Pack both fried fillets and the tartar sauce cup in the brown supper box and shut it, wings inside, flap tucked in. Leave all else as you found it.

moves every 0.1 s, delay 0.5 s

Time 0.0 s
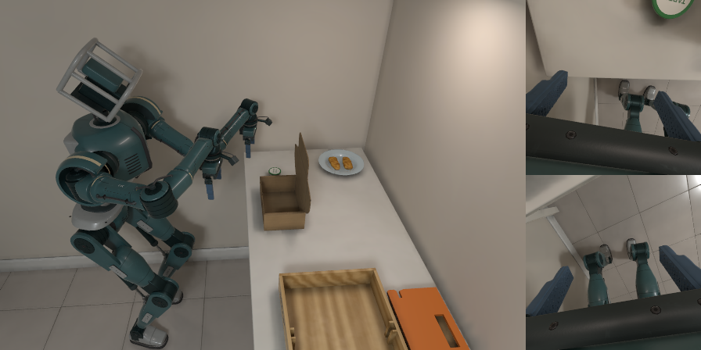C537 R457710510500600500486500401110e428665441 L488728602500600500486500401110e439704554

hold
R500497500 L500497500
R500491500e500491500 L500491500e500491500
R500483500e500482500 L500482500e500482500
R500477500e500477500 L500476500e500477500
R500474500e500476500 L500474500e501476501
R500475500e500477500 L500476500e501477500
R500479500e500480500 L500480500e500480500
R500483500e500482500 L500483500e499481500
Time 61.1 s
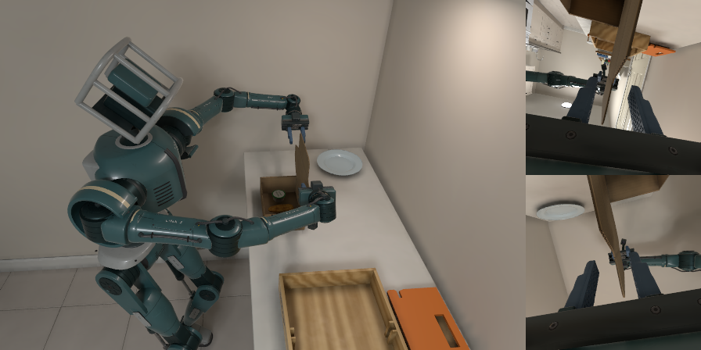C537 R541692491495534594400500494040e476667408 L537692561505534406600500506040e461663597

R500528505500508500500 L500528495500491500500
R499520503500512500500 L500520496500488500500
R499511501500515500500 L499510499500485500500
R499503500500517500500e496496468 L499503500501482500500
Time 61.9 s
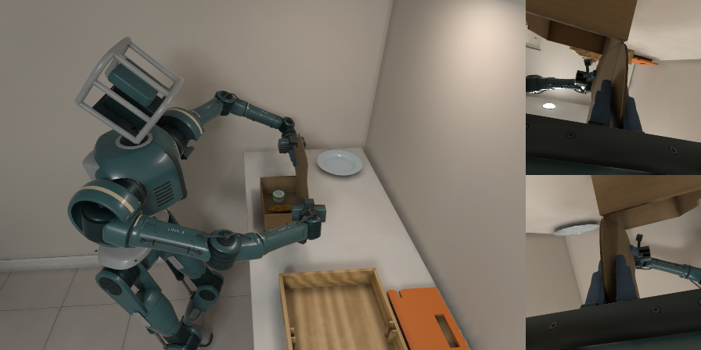C537 R540716498509534594400500510008e473680409 L538716555520534408598500521008e460667597

R499499500500519500500 L499500500500481500500e479491505
R500499500500518500500 L499500500500481500500
R500500500500518500500 L499499499500482500500
R500500500500519500500 L499500500501482500500
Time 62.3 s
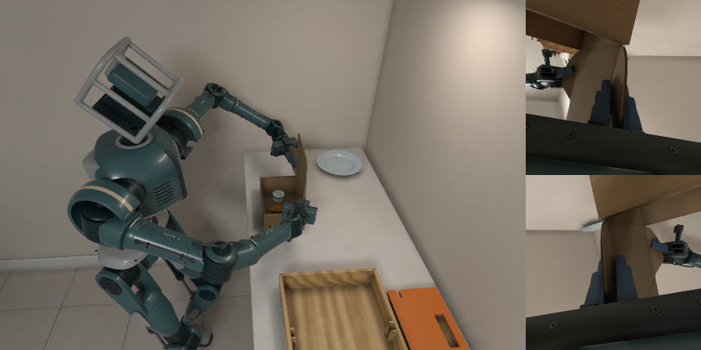C537 R539717498537534586408500540009e472676396 L537717555547534419587500550009e447659602

R500500500499516500500 L499500500501485500500
R500500500499511500540 L499500500500489500540
R500500500500504500540 L500500500499496500540
R500500501500496500540 L501499500500504500540
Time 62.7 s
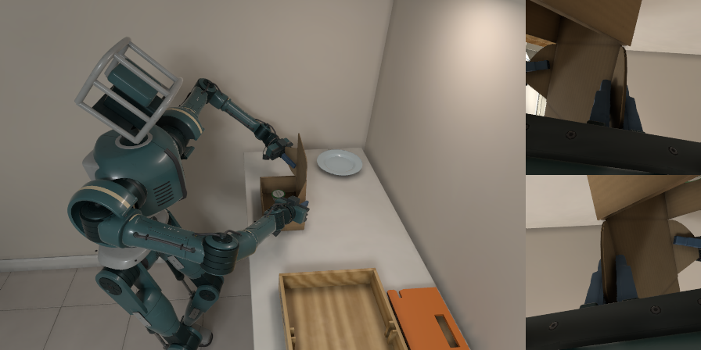C537 R539717498559534573422499563009e474667397 L537716555568534435569500572009e438655604

R501500501500489500540 L501500499500512500540
R501500500500484500540 L501500499500516500540
R500500500500481500540 L500500500500518500540
R500500499500481500539 L500500501500519500540
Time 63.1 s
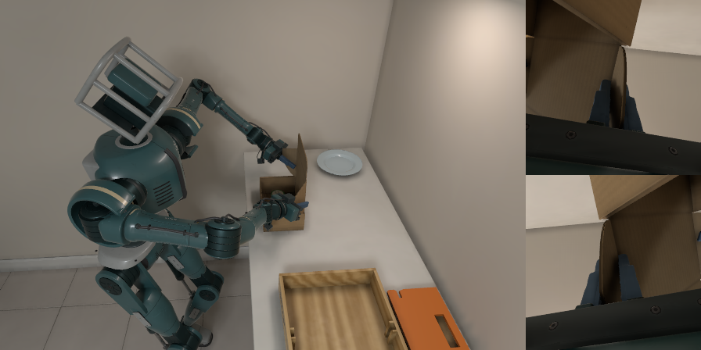C537 R539717498571534562434500575019e475662402 L536716555578534447557500582014e434656604

R501500499500482500500 L500501500499519500536
R502500500500482500500 L501501500499518501500
R502501501500481500500 L503500500500518500500
R502500502500481500500 L503500499500518500500
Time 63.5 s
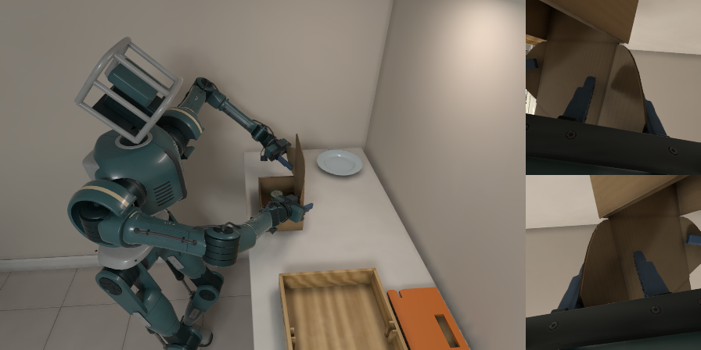C537 R539716498558534574421500562055e474665398 L537716555567534434571499571050e438655604

R501500503501483500500 L502500498500517500500
R498500504501486500500 L499500496500514500500
R489500507500491500500 L492499491500509500500
R482499511 L485499486
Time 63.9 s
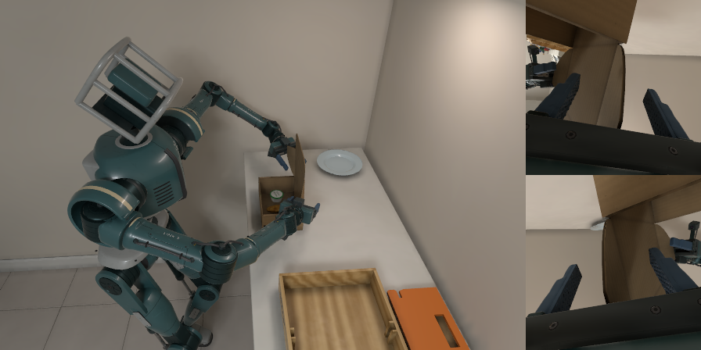C537 R539717498535535587407500538090e472676395 L537717555545534417588500548086e446658602

R482499518 L485499479
R486500525500500500496 L490500474500500500495
R493501531 L498501469
R499502533500500500496 L504502469500500500492
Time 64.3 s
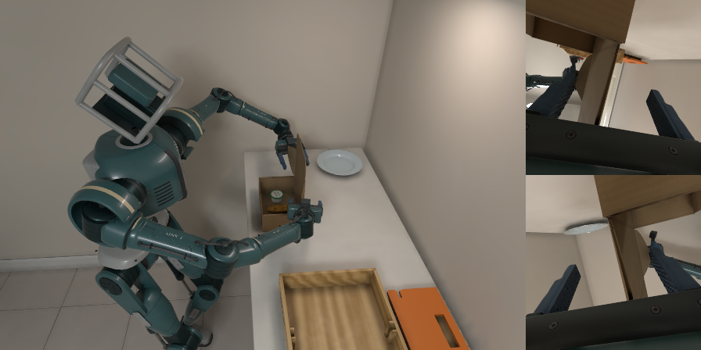C537 R538717499513534593401500514090e472682404 L536717553524534409597500525090e455664599

R500500528 L505501473
R500500521 L504500480
R501500511 L502500490
Re502495505
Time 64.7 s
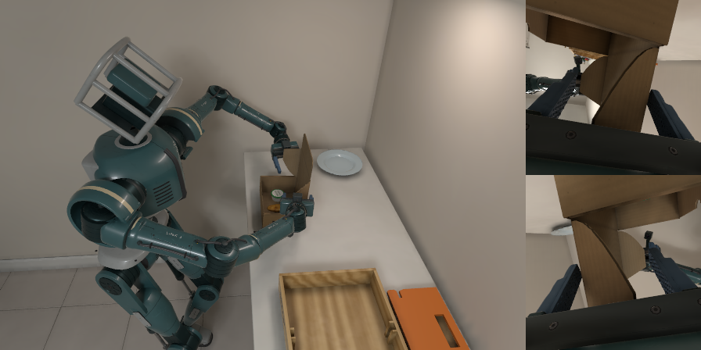C537 R533716509513534593401500514086e472682407 L531716543524534409597500525085e452662600

R500500501
R500500500499500500489
hold
hold
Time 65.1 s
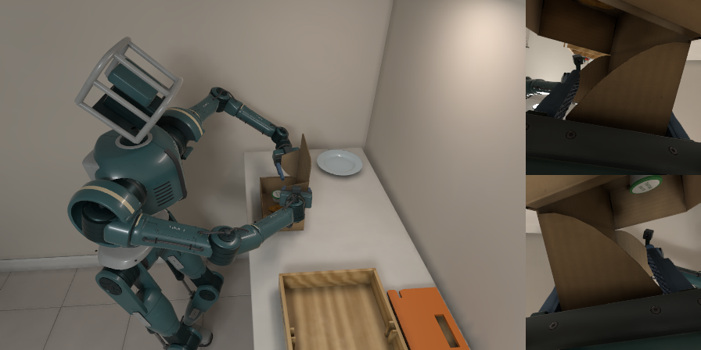C537 R533717517513534593401500513082e473682414 L533716534523534409597500525082e455664600

hold
L500500500
R498500501500500497500 L499501500501500497500
R497501500501500494500 L497501500501500494500
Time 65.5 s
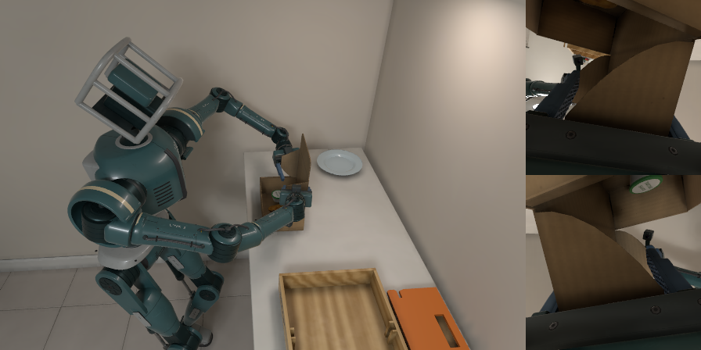C537 R533717518512534593401500513076e473681416 L533717534523534409597500525082e455664600

R495503500501501490500 L495503499501499490500
R493504500501501486500 L493504499501499486500
R492505499501500485500 L492505499501500484500
R493505499501500484500 L492505499501500484500
R494506500501500484500 L493505499501500485500
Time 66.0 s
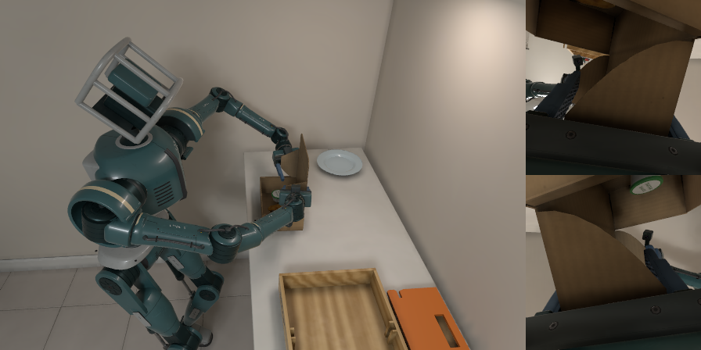C537 R532717518513533593401503513075e473681415 L533717534524533409597497525082e454664600

R493506500501500485500 L493506500502500485500
R494506500502500486500 L493506500502502486500
R495506500502500487500 L493507501503505488500
R495506500501500489500 L494507502505508491500
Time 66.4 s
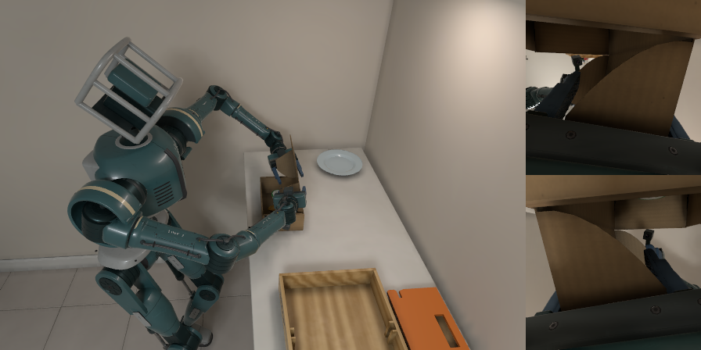C537 R529718518520529593404523514075e472685410 L530718534531528409594476525082e452662601

R496505500501500491500 L494507503506510493500
R497504500501500493500 L495505503505509495500
R498503500501500495500 L496504502504506497500
hold
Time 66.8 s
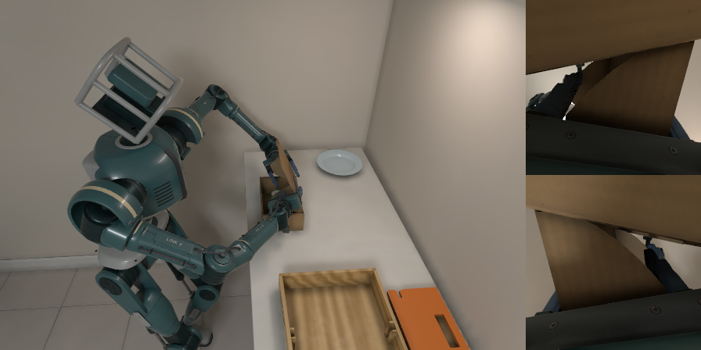C537 R527720517526522594411544514075e468693407 L526721534535523409587456522082e450662601

R499502500
L500500500500500500500
L500500500500500500489
hold
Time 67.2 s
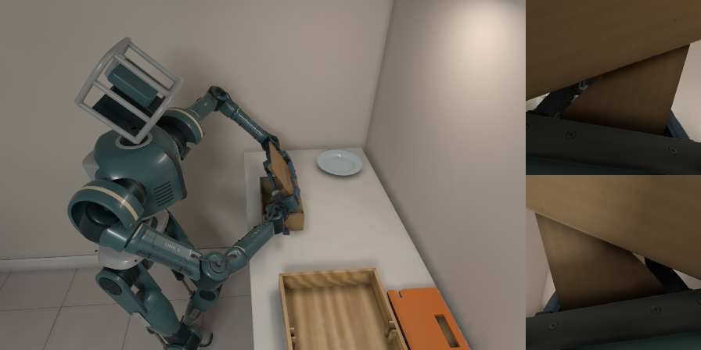C537 R526722517529519594418555514075e465699407 L524724535525527407584446507082e452663601

hold
hold
R499502500501500499513
hold
hold
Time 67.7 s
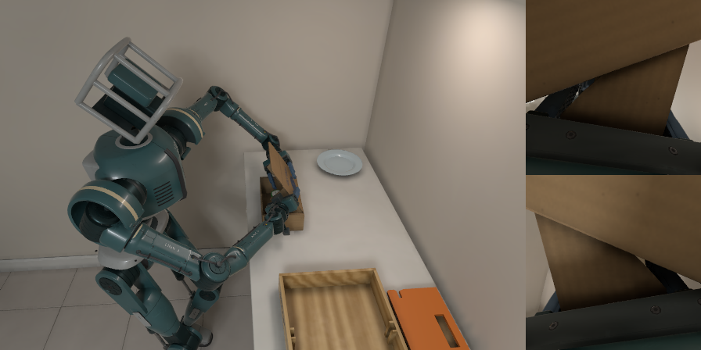C537 R526722517529518594418556514075e464700407 L524724535524528407584446505076e452663601

hold
hold
hold
R494495494
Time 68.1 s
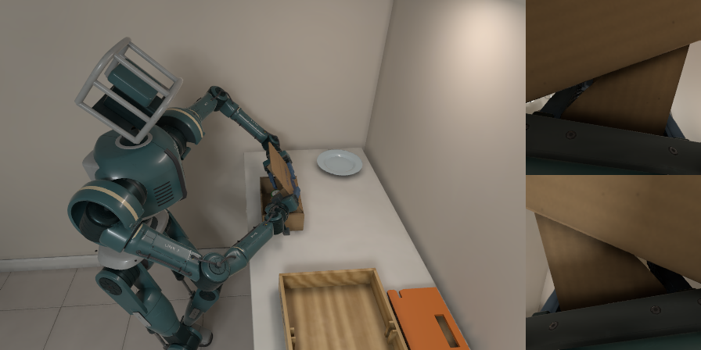C537 R525722517529518594418556514088e464700407 L524724535524528407584446505075e452663601

R487486486
R480475476 L501500500
R476469471500500501497
R478466470499499502500
R484465471499497503488
R495466475497495507500
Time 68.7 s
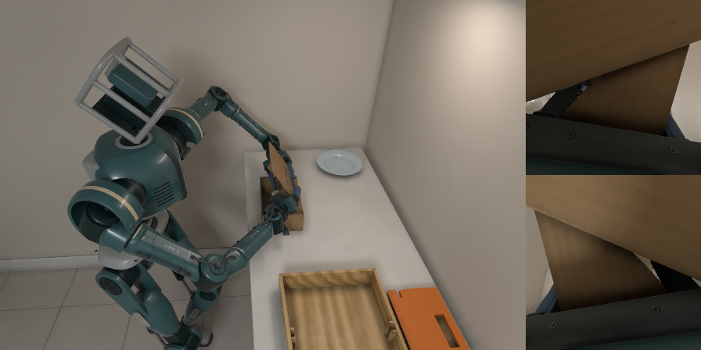C537 R524721516528518594418556514088e464700405 L524724535524529407584446505075e452663601

R506468479495492510483
R515467483494490513500e507461499
R521467487494491514493
R525467499496494514500
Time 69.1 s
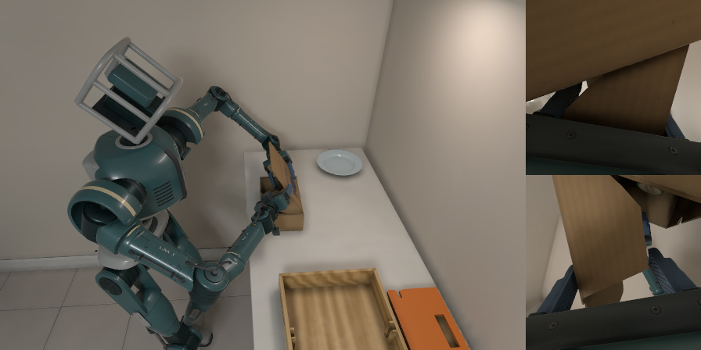C537 R515709505529518594418556514085e466686387 L524724535524528407584446505075e452663601

R525472513498497513500
R515485527499499511500
R502498536499500510500 L500500500
R492506536499500507500
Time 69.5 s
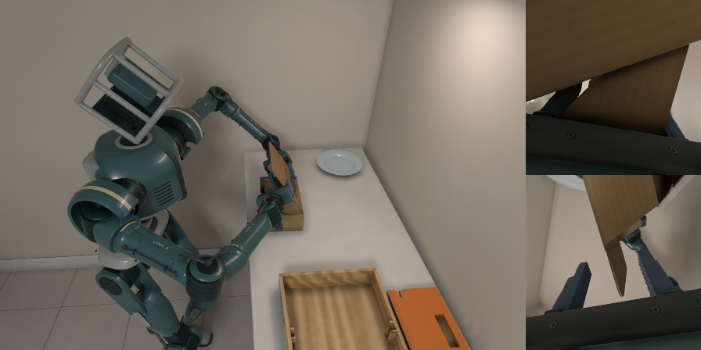C537 R517692494513529595409541500058e468665382 L524724535524529407584446505075e452663601

R487511530500500505500
R483517521
R482521513
R484526506
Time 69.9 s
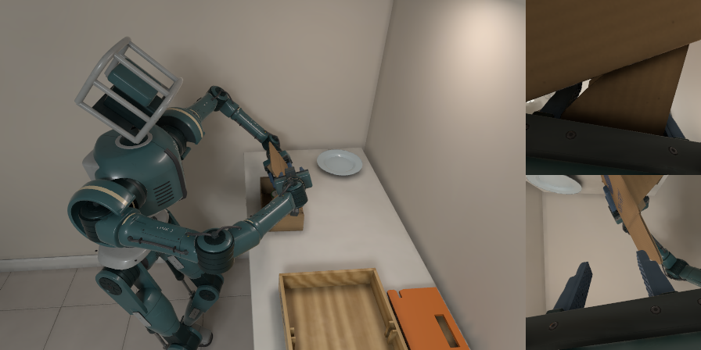C537 R525683502502533594403523494058e474660396 L524724535524529407584446505075e452663601

R489533502
R496537501
R504536501499501499483
R510533500
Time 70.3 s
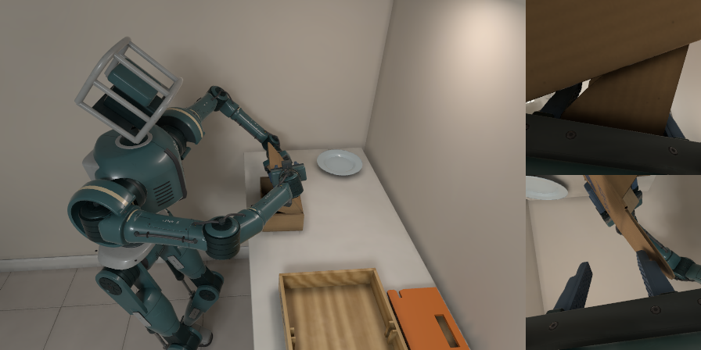C537 R519688513500533594402517494057e475663401 L524724535524528407583445505075e452663601

R513528500
R510517500
R503511500 L500500499501501500510
L500500499501501501500
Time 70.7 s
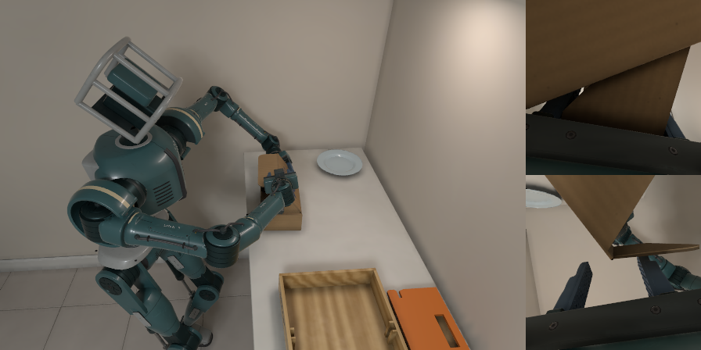C537 R515698515499532595401516494058e474669401 L524724535525528407583444506075e452663601

R499506499
hold
hold
L500500500
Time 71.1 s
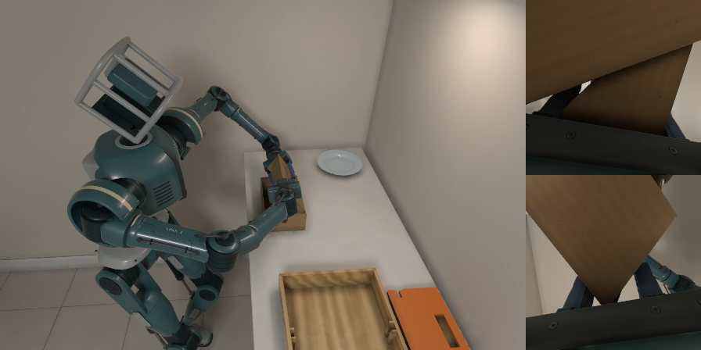C537 R519707515500531595402517494042e473677404 L524724535525528407583445506075e452663601

hold
hold
L498497507500499500505
L494492516
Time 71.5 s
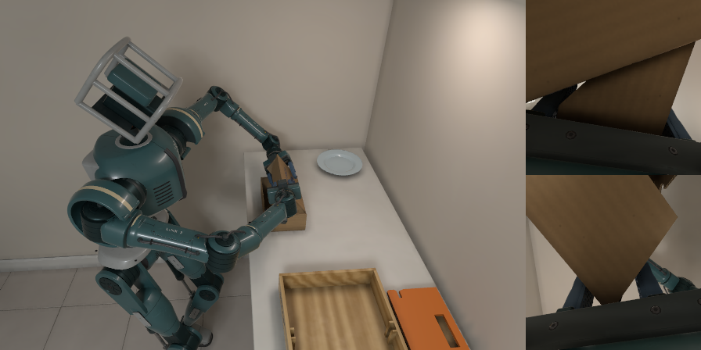C537 R519708515501532595402517495042e473677404 L524724535524529407584446505085e452663601

L490487527500500500500
L487483535
L485482540
R501504499499500499500 L486483540e480489504
R499506499499500496500 L489487532
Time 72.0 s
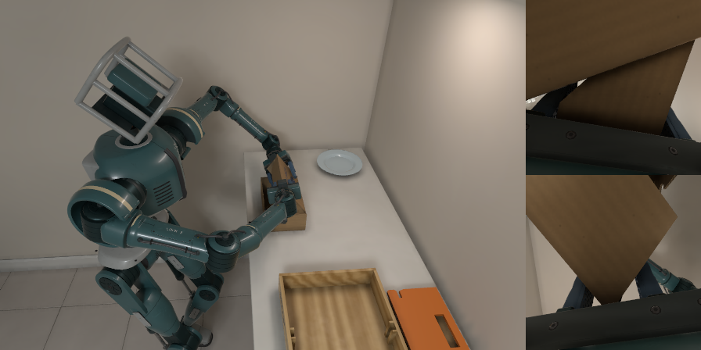C537 R519708515501533595402517495042e474677404 L523723536524529407584446505088e451662601

R496509499499500493500e499501495 L493491522
R492513499500500488500e497505491 L496496511
R490516498501500484500
R489517498500500483500
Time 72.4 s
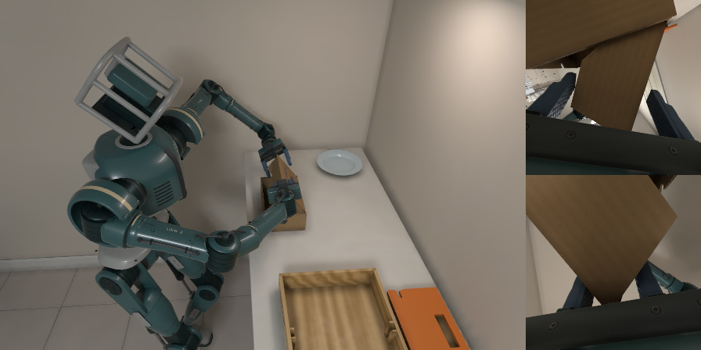C537 R519708515501533595402517495042e474677404 L517716553524529407584446505090e442655603

R490517498500500482500 L501501500
R490518499501500482500
R491518499501500483503
R492516499500500488500
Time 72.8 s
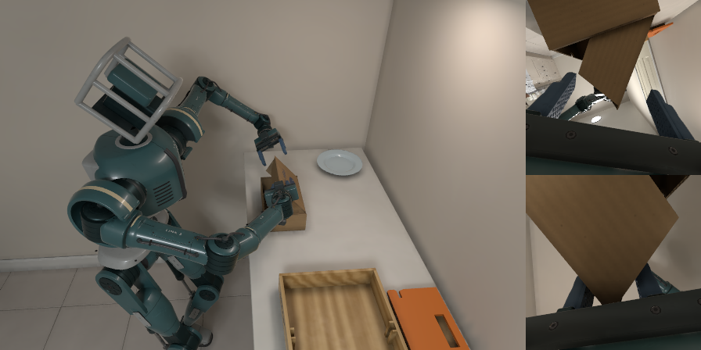C537 R517710515504532595404528495042e473678402 L514712561524529407584446505090e439654603

R493513499500500494508
R492509499499500504500
R492504498499500512510
R491501498499500517500
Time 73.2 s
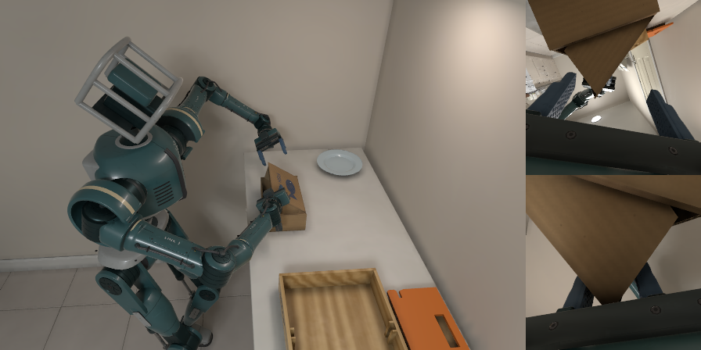C537 R512717515513529595415552496042e469686398 L514712561524529407584446505090e440654603

R491502498498500518508
R489507499498500516500
R488513499499500514500
R489517500499500511500
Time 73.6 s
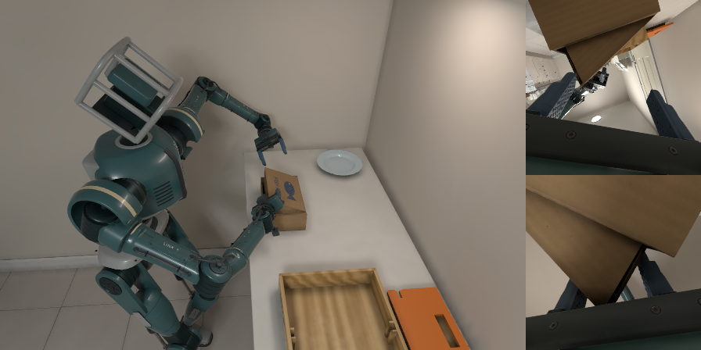C537 R508722514514528595418557496060e467690397 L514712561524529407584446505090e440654603

R492518500499500507500
R495517500500499505500
R497514500500500503500
R499509500499500502500
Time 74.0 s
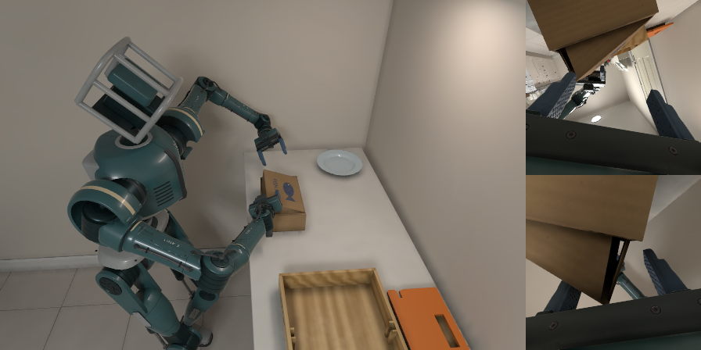C537 R505723514508532595407538495073e469687397 L514712561524529407584446505090e440654603

R500507499499500502500
R499501496
R499493492498500502503
R498481486
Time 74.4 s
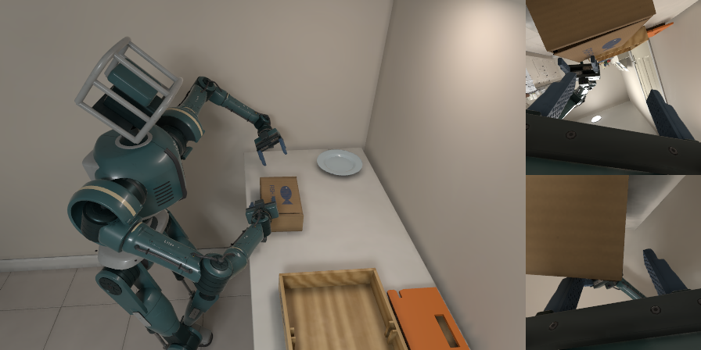C537 R501731514504532595403526495073e467692398 L514712561524529407584446505090e440654603

R496469480500500500513
R493468471
R491472466500500500505
R492478470e492478470
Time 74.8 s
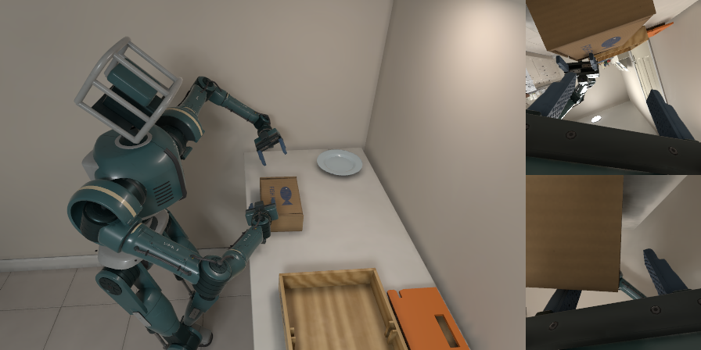C537 R500731513503532595403525495073e467690396 L514712561524529407584446505090e440654603

R494484478
R497492489
hold
hold
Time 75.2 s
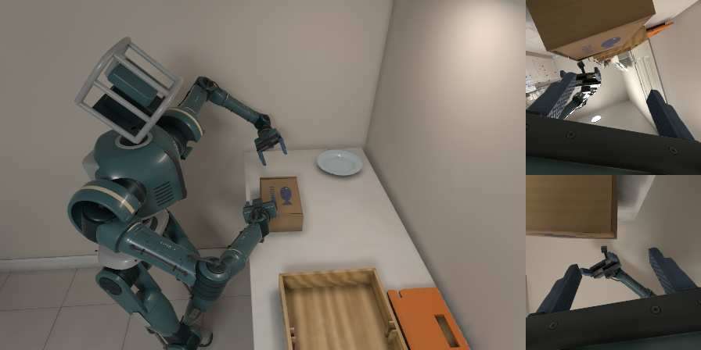C537 R499720505504533594403524495086e467682387 L514712561524529407584446505090e440654603

hold
hold
hold
hold
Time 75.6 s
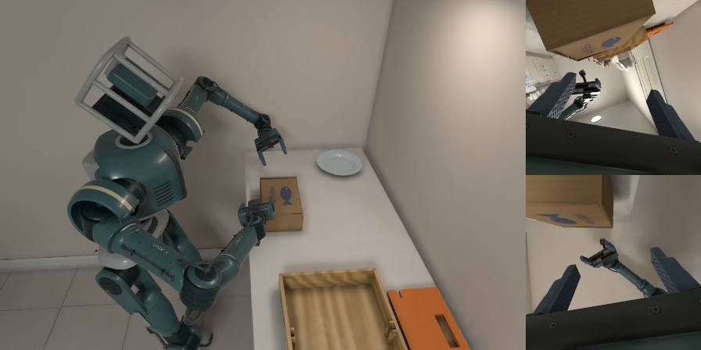C537 R496714495504533594403524495090e464675377 L514712561524529407584446505090e440654603

hold
hold
hold
hold
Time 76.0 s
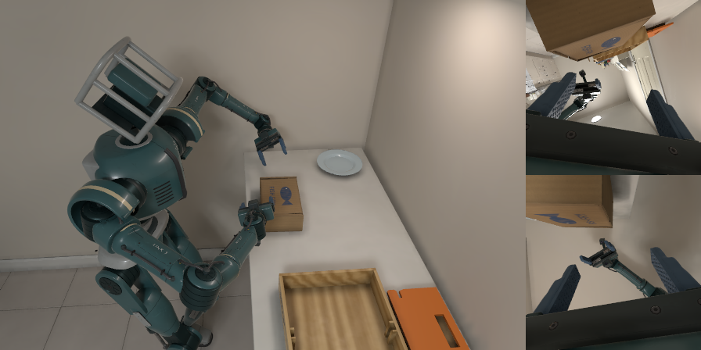C537 R496713495503533594403524495090e464675377 L514712561524529407584446505090e440654603

hold
hold
hold
hold
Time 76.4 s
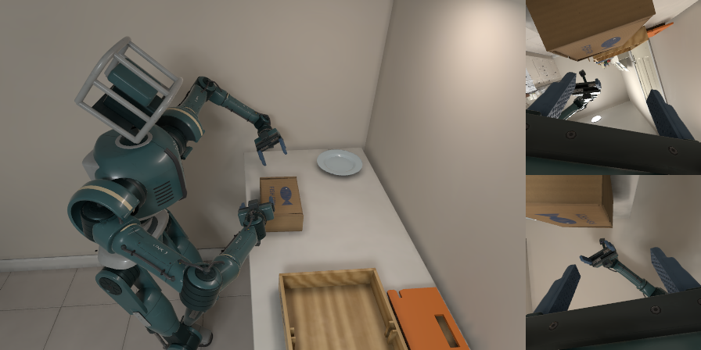C537 R496713495503533594403524495090e464675377 L514712561524529407584446505090e440654603

done
